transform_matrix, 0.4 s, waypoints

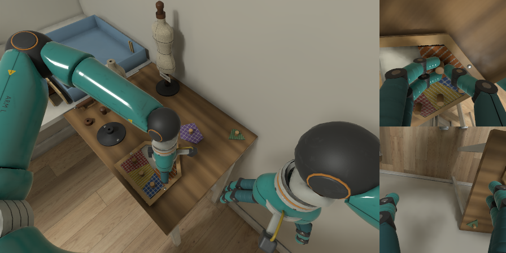R 364 -131 1006, 0 0 -100, 0 100 0, 126, tips 0 -75 146, 12 74 147, -12 74 147. L 387 127 830, -6 3 -100, -83 -56 4, 3, tips 0 9 145, 12 -12 146, -12 -8 146. Base. Camera 213 -56 1418, 49 29 -82, 53 -85 2
right matrix: -1.000 0.002 0.000 0.364 0.002 1.000 0.001 -0.131 0.000 0.001 -1.000 1.006; gripper: 0.126; thumb: 0.000 -0.075 0.146; index: 0.012 0.074 0.147; middle: -0.012 0.074 0.147
left matrix: 0.554 -0.830 -0.064 0.387 -0.830 -0.557 0.033 0.127 -0.063 0.035 -0.997 0.830; gripper: 0.003; thumb: 0.000 0.009 0.145; index: 0.012 -0.012 0.146; middle: -0.012 -0.008 0.146
base: 0.000 0.000 0.000

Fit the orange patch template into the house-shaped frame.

left matrix: 0.554 -0.830 -0.066 0.387 -0.830 -0.557 0.033 0.127 -0.064 0.037 -0.997 0.843; gripper: 0.016; thumb: 0.000 0.018 0.145; index: 0.012 -0.021 0.146; middle: -0.012 -0.018 0.146
